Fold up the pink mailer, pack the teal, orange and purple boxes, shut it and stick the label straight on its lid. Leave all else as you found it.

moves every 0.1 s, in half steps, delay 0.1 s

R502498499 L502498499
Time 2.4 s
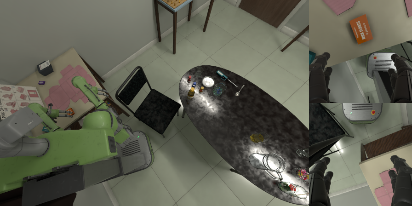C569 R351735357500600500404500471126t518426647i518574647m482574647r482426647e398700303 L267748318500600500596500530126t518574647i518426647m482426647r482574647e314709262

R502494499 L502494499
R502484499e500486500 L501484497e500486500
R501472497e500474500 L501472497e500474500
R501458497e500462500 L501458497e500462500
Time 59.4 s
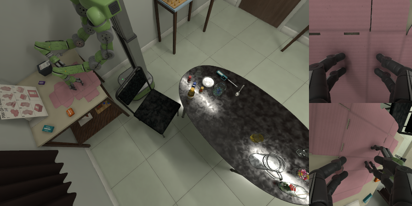C569 R247742438534585459579451464059t518463647i518538646m482538647r482462647e286716499 L268768406500600500421500439065t519541647i518460646m482459646r482541646e340716429

R551508540503464535500
R551512538503464535500
R552514535506464536500
R552516535506464536500 Li500501501
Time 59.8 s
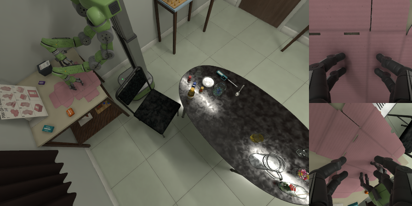C569 R256743446522592467594471483059t518462647i518538646m482538647r482462647e301717505 L268768406500600500421500439065t519541647i518460646m482459646r482541647e340716429

R553516537504464537500e574530539 Le505508503
R553518537504464537500
R554518535506464536500e573532547 Le506508504
R553518533505466534500 Lm500501501
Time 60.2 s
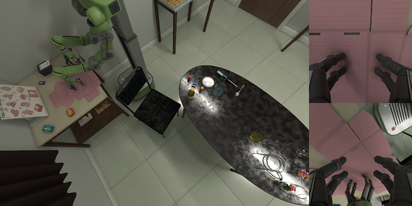C569 R268746454501596474599502510059t518462647i518538646m482538647r482462647e316724513 L268768406500600500421500439065t519541647i518460646m482460646r482541647e340716429

R553520531505466534500
R551524525503466535500 Li500500502
R550528517503464535500e556530568 Le506508504
R551532506503464535500
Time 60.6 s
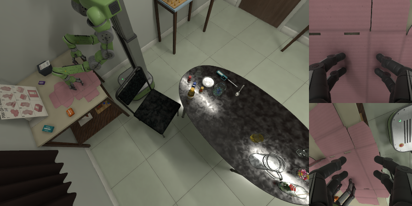C569 R279751461482595474590527534059t518462647i518538646m482538647r482462647e330733524 L268768406500600500421500439065t519541647i518460647m482460647r482542647e340716429

R550536498505466534500 L503526503
R540532495504472530500 Lr500509500
R530526494502478525500 Li500499501m500500501r500508500
R515516495501486515500 Lm500499500
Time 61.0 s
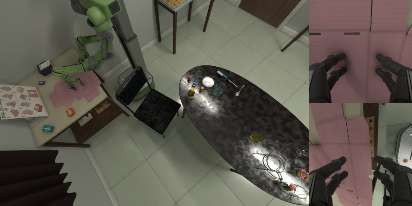C569 R288756461468590472574543552059t518462647i518538646m482538647r482462647e337736539 L268768406500600500421500439065t519541647i518460647m482460647r482543647e340716429

Lr500505500
hold
Li500499501r500504500
Li500499501r500503501
hold
Li500499501r500502501
R497502497 Lr500502501
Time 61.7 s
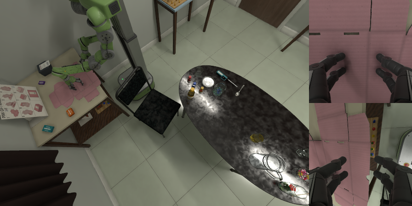C569 R290758460464588470567547557059t518462647i518538646m482538647r482462647e337736544 L268768406500600500421500439066t519541647i518459646m482459646r482544646e340716429

Lr500501501
Li500499501
Lr500500501
hold
R497516497 Lr500499501
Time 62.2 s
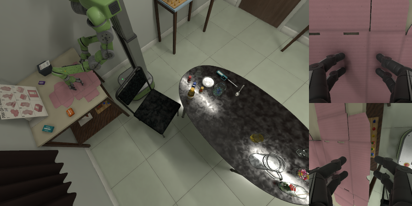C569 R290758460464588470567547557059t518462647i518538646m482538647r482462647e337736543 L268768405500600500421500439066t519541647i518459646m482459646r482544647e340716429

R492544490500502500500
R489558485 Lr500498501
R485552486
R479532482 Lm500501501r500497501
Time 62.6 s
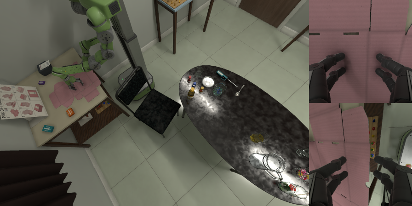C569 R288767458463588470568547556059t518462647i518538646m482538647r482462647e337737544 L268768405500600500421500439066t519541647i518459646m482458646r482544647e340716429

R468512475
R470488474 Lr500496501
R480466484
R488452489
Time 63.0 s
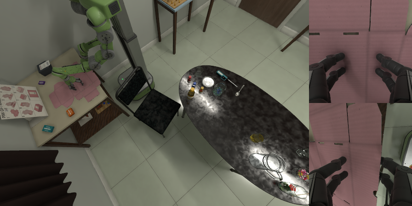C569 R283768453463588470568547556060t518462647i518539646m482539647r482462647e336738538 L268768405500600500421500439067t519541647i518458646m482458647r482543647e340716429

R485444486i500498500m500498500 Li500501502m500502501r500495500
R477446480i500496500
R468450473m500496500
R459458465i500494500m500495499 Lr500494500
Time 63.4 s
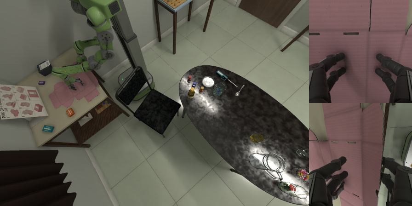C569 R279758451463588470568547556063t518462647i518542647m482541647r482462647e333738532 L268768405500600500421500439066t519541647i518459647m482459647r482543647e340716429

R455470460i500493500m500493499 Li500500501m500502500
R452484457i500492500 Li500500501r500494500
R452498457m500493500
R453512461i500493500m500493500 Lr500493500
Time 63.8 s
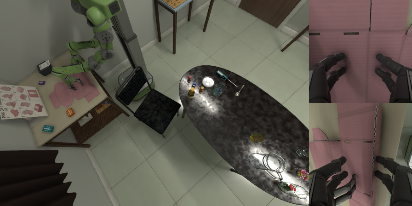C569 R270753443464588470568547557061t518462647i518540647m482540646r482462647e327737520 L268768405500600500421500439066t519541647i518459647m482459647r482543647e340716429

R459522465
R468524473i500494499m500494499 Lr500493500
R479522482
R488518489i500493499 Lr500493500
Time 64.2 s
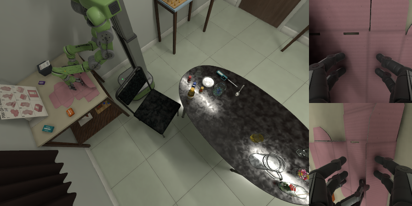C569 R263756438464589471568547557060t518462647i518538647m482538646r482462647e323737513 L268768406500600500421500439065t519541647i518460647m482460647r482542647e340716429

Li500499501r500493500
Rm500494501 Lm500499501
R493512492 Li500497501
R501494497t500506500i500493501m500494501r500506500 Lm500497501
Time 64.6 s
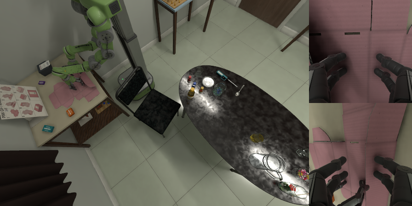C569 R263757437464589471568546557059t518462647i518538646m482537645r482462647e322737512 L268768406500600500421500439064t519541647i518461646m482462646r482540646e340716429

R516462509t500511500i500489501m500489501r500511500 Li500496501
R526440534503502495500t500505499i500495500m500494500r500506499 Lr500496500
R525438561511502484500t500515496i500479494m500478495r500522494 Lm500498500r500498500
R510454581520500477500t500516495i500477493m500477493r500523493
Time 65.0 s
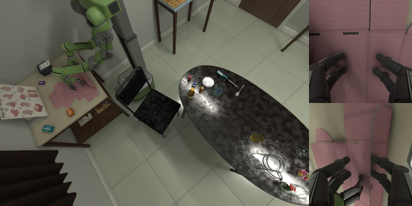C569 R267748442467590472570543557043t518470646i518530647m482531646r482471646e322735513 L267768405500600501421500439066t519541647i518459646m482459646r482537646e340716429

R493474587523498475500t500513497i500482495m500482495r500518495 Lm500499501r500500501
R477494590525500473500t500494503i500508504m500508504r500491504e496434518 Lr500501501e510516505
R467510591525500473500t500490504
R465518584521500476500 Lm500498501r500502501
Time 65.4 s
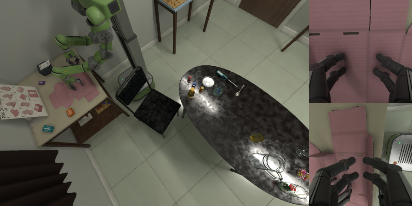C569 R265744460485598487576520562021t518480645i518517644m482517644r482484644e320725514 L268768405500600501421500439066t519541647i518459646m482459646r482538646e340716429

R470520567516500480500 Lr500503501
R479512545513500487500m500502500 Li500498502
R491506522i500501500 Lr500504501
hold
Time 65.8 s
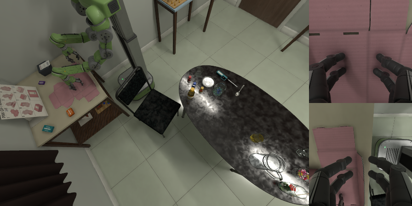C569 R260747473497600497577504564035t518474647i518525647m482525647r482475647e319716516 L268768405500600501421500439066t519541647i518459646m482459646r482538646e340716429

Lr500505501
Lr500506501
Lm500497501
R499504498 Lr500507501
R494528500492498507500e517518513
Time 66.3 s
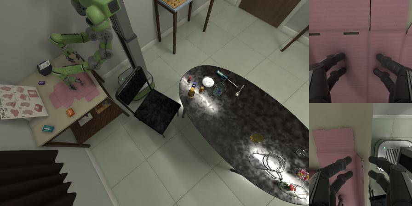C569 R260747473497600498577504564035t518474647i518526647m482526647r482475647e319716516 L268768405500600500421500439065t519541647i518459647m482460647r482538646e340716429

R487554500486496515500e528546522 Li500497501r500508501e510516505
R478574492490496514500
R475578481 Lm500496500r500509501
R464556468 Li500496501r500509501
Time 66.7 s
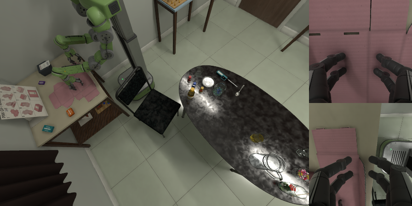C569 R258755473491599492575512565035t518474647i518526647m482526647r482474647e322723519 L268768406500600500421500439065t519541647i518460647m482460647r482539646e340716429

R456528458
R458508451502500499500 Lm500495501r500510501
R470504447504500494500 Li500496502
R481502443508500491500 Lm500495501
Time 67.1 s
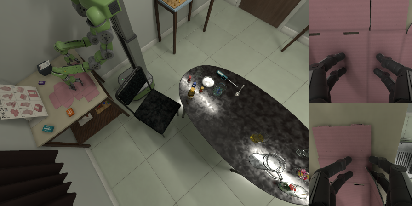C569 R249765465490599492575512565035t518474647i518526647m482528647r482474647e315726513 L268768406500600500421500439065t519541647i518459646m482460646r482539646e340716429

R490504440511500488500m500497500 Lr500510501
R504506437516500480500
R519508437521500474500 Li500496501
R534504444523500473500m500497499 Lm500495500
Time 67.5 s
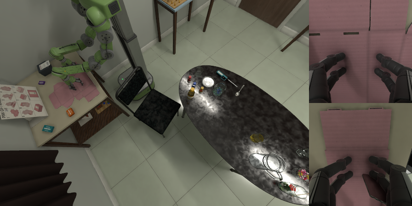C569 R247766453501600501575499566035t518474647i518526647m482527647r482474647e304720502 L268768406500600500421500439065t519541647i518459647m482460647r482541647e340716429

R546504459523500475500
R552502474520502478500 Li500496501m500495500
R554502486515502482500
R553504501509500489500m500501500e514474497 Lr500509500e508512506
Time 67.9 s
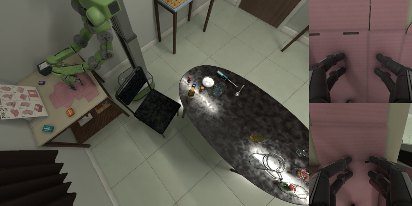C569 R256767445518597517573475564035t519475646i518526647m482524646r482474647e298709490 L268768405500600500421500439066t519541647i518459646m482458646r482541647e340716429

R546506510e523482513 Le508514504
R532506513e520492515 Lm500497501
R516506509m500503501e510496511 Le508512504
R506506506 Lm500497501
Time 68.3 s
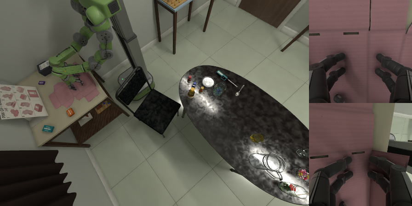C569 R265766445522595520572470563035t519475646i518526647m482523646r482475647e301705491 L268768406500600500421500439065t519541647i518459646m482458646r482542646e340717429

R497504505500500500500t500499501m500503501 L508522504
R477488499491500509500m500503501 L508506504m500498501r500506501
R452464495482500521500t500498501m500503501 L511484503t500497500i500501501m500501501r500501501
R439436501479500524500t500499500 L525452494t500492500i500508500m500509500r500491500
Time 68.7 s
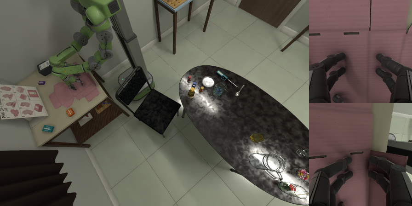C569 R264766446520596518572473563035t518474647i518526647m482525647r482474647e302705492 L268768406500600501421501439065t519541647i518459647m482457647r482545647e340717429

R442418515482500521500t500500499 L544424485t500488500i500511499m500511499
R455408523483500518500m500500499 L568428484t500488500i500512499m500512499r500489499
R471414520485502518500t500498500i500503500m500501499r500497500 L586444486498498501500t500495500i500505500m500511500r500489500
R493448504491516511500t500492500i500508500m500507499r500492500 L596462491498496501500t500496500i500505500m500505500r500489500
